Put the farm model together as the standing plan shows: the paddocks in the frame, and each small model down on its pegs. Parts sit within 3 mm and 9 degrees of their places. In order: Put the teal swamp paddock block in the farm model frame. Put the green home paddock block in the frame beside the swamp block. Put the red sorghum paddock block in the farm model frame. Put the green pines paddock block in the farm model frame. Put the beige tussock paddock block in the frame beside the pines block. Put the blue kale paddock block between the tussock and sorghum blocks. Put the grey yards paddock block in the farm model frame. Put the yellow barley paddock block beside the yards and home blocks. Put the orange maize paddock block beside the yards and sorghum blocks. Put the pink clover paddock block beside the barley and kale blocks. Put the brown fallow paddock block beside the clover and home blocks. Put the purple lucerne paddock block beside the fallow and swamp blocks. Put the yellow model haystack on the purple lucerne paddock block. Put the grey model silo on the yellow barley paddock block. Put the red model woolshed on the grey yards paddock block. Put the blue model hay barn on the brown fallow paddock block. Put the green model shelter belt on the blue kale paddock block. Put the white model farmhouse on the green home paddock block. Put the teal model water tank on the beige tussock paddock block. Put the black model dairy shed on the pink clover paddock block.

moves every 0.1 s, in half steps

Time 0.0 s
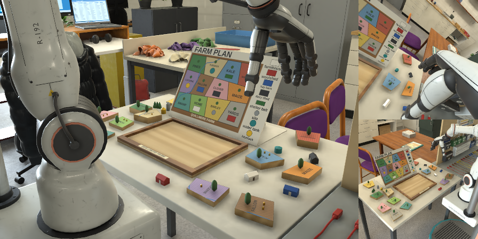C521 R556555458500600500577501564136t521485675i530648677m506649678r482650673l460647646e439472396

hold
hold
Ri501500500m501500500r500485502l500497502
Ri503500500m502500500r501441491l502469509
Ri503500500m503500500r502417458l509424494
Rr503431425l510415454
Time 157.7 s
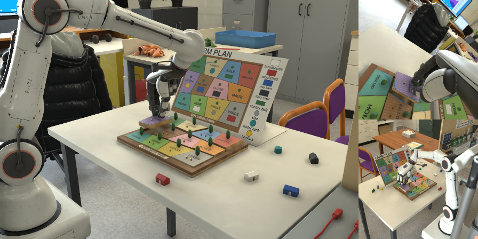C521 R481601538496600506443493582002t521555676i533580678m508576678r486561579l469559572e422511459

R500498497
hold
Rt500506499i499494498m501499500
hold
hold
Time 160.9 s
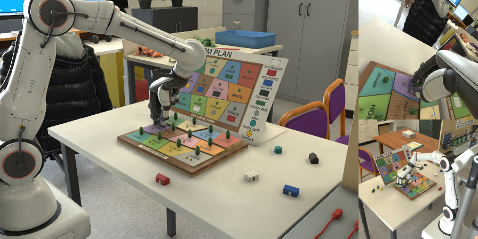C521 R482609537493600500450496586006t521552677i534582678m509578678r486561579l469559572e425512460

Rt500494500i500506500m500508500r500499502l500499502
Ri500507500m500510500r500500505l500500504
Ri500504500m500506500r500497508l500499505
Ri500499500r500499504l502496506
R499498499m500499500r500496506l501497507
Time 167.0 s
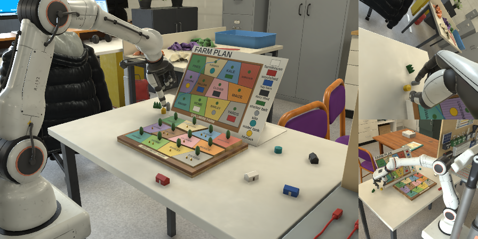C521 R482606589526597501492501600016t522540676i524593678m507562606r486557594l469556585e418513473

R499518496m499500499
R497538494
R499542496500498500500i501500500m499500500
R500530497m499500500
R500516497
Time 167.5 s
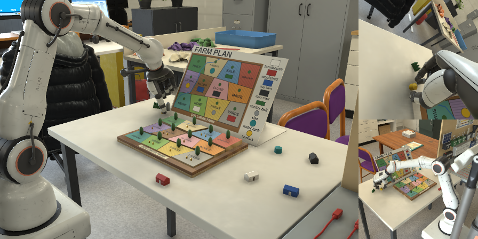C521 R481615589526596501491501600016t522540676i525593678m506562606r486557594l469556585e419514475

Ri499500500m499500500
hold
Ri499501500m499500500
Rt500502500
Rt500504500i501498500
Ri501499500m499500500
Rt500504500
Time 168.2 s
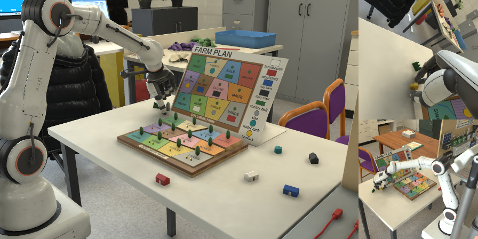C521 R481615589526596502491501600013t522543676i526592678m505562606r486557594l469556585e419514475

Rt500503500i501499500m498500500
Rt500503500
Rt500503500
Rt500503500i501500500m499500500
Rt499503500m498500500
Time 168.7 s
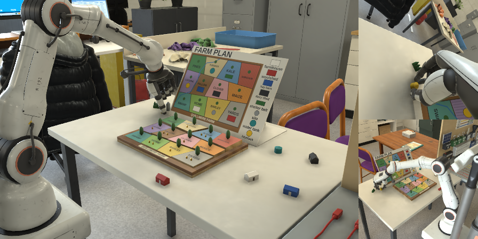C521 R481615589526596502491501600007t522547676i527591678m504562606r486557594l469556585e419514475

Rt499503500
Rt500503500i501505500
Rt500503500i499506500m500499500
Rt500503500i497506500m501500500
Rt500503500i496508501m502500500
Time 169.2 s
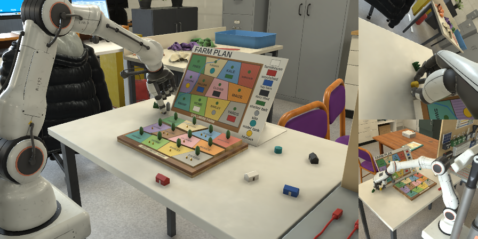C521 R481615589526597502491501600004t521552676i528593677m503562606r486557594l469556585e419514475

Rt500503500i496507501m502500500
Rt500503500i497506501m502500500
Rt500503500m502500500
Rt500503500i498503500
Rt500503500m501500500
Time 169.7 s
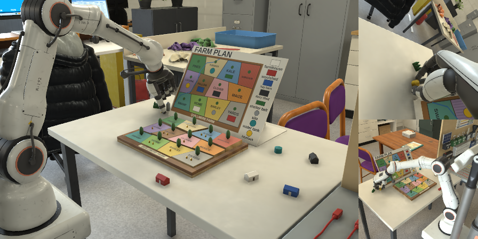C521 R481615589526597502491501600003t522556676i524599678m507562605r486557594l469556585e419514475

Rt500503500i498502500m501500500
Rt500501500i499503500
Rt500501499i499498500m501500499r500500499l501500499
Rt500505498i500493499m500500496r500500496l501500496
Rt501507497i500491498m501500495r500500496
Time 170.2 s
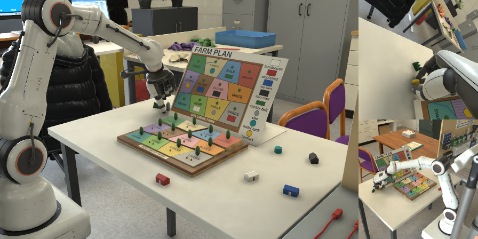C521 R481615589526597502491501600000t522560676i523599678m508562604r486557592l470556583e419514475

Rt500505498i500494499m501500495r500500496l501501496
Rt500503499i499497500m501500495r500500496l501501496
R500494497i500497500m500500496r500500496
R500472497m500500496r500501496l500501497
R499446496t500504499i500495499m500500496r500501496l500501497
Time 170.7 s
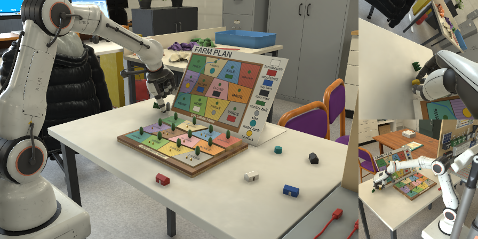C521 R482613589526596501491501600000t522560675i522598678m509562596r486557586l470557577e419514474

R496420487500498500500t500505499i500495499m500500496r499501496l500501497
R495412472500496500500i501494499m500500496r499501496l500501497
R494432439500490500500t500506498m500501497l500501497
R491466408499484501500t501507498i501493499m500502497r500502498l500501498
R490488392499482501500i501492499
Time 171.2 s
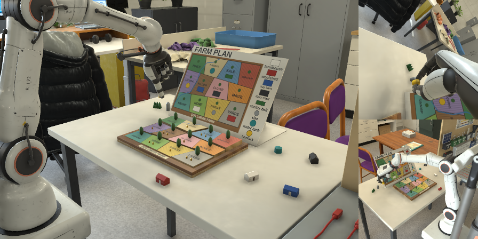C521 R480596577527596504483500599000t522560676i522598678m509563590r486559581l469559573e412509462

R490496390499480501500r500502499
R487500390497480503500t501507497i501492498r499502499
R487502390497482503500
R488502391497482503500
R488504394497482503500
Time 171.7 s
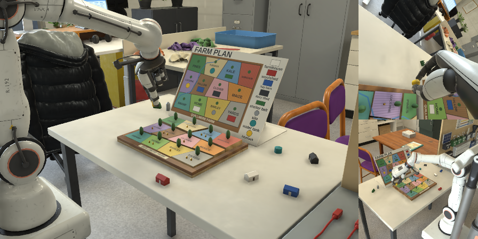C521 R477595548526596510465499594000t522560675i522598678m509564589r485561580l469559572e400506446

R490520404496484501500
R492536424494486503500
R496542456494492503500
R499538482
R500524494
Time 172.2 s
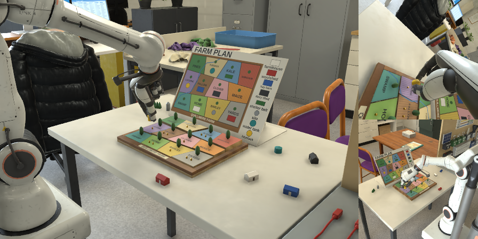C521 R475602531524596512456500590000t522560675i522598677m509564589r485561580l469559572e396506443

hold
hold
hold
R506506489506500506500
R513512482510500510500
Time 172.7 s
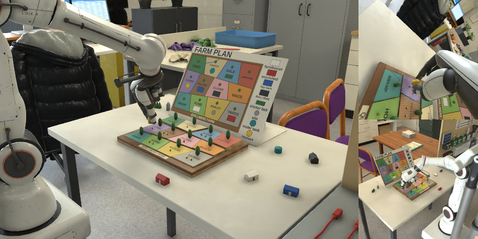C521 R475605530522597512456499590000t522560675i522598677m509564589r485561580l469559572e397506444

R510512485
R503510494
R499508499500500500500
R499506499
R501504499
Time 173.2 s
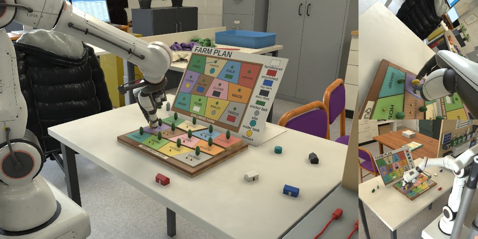C521 R476608529519597515456495590000t522560675i522598677m509564589r485561580l469559572e399506445

R501504499
R500506500
R499506499
hold
hold
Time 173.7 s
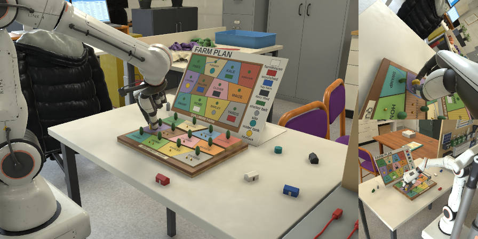C521 R476609529519597515456495590000t522560675i522598677m509564589r485561580l469559572e400506445

hold
R500490500
R500482500t500508498
R499480499
R499482499
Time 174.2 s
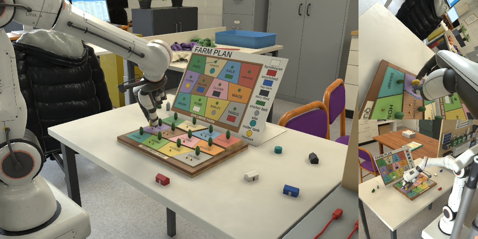C521 R476606529519597515456495590000t521560676i522598678m509564589r485561580l469559572e399506445

hold
hold
hold
hold
R500506500
R500512500499500501500
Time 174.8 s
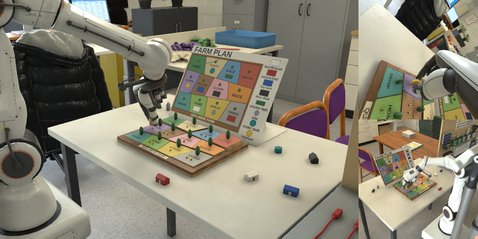C521 R476606529519597515456495590000t521560676i522598678m509564589r485561580l469559572e399506445

R500512500
R500508500
R500506500
R500506500
R499506499
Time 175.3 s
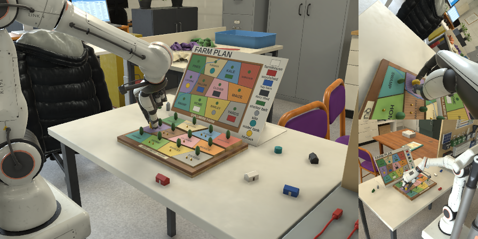C521 R476608529519597514456495590000t521560676i522598677m509564589r485561580l469559572e400506446

R499506499
hold
hold
hold
R500500500t501504499i500496500
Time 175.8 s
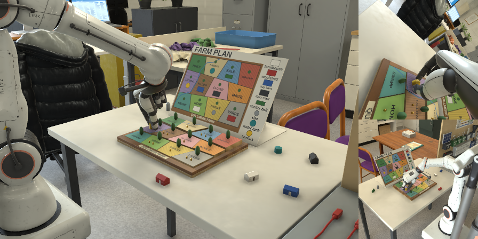C521 R476609529519597514456495590000t521560676i522598677m509564589r485561580l469559572e400506446

Rt500501500i500499500
Rt500499500i500501500
Rt500499500i500502500
Rt500498500i500502500
Rt500497500i500503500
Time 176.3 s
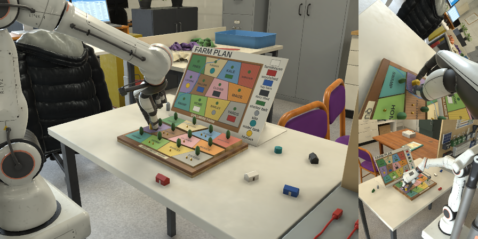C521 R476609529519597514456495590003t520558676i522600678m509564589r485561580l469559572e401506446

Rt500486500i500509500m500499506r500497504l501498503
Rt501476500i500513500m500499508r501496505l501496505
Rt501474500i500509500m500500508r500500507l501498507
Rt501476500m500500508r500499505l501499505
Rt501478501i500498500m500499507
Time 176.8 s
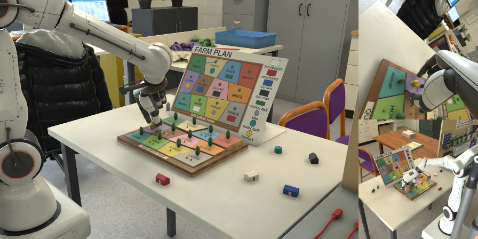C521 R476609529519597514456495590034t520532675i522612678m509563601r486558588l470556580e400506446

Rt502485501i500497500m500499506r500500503l500500502
Ri500496500r500500503l500500502
Ri499496500r500500503l500500502
Rt502496501i499496500r500500503l501500503
Rt502497501i500496500r500500503
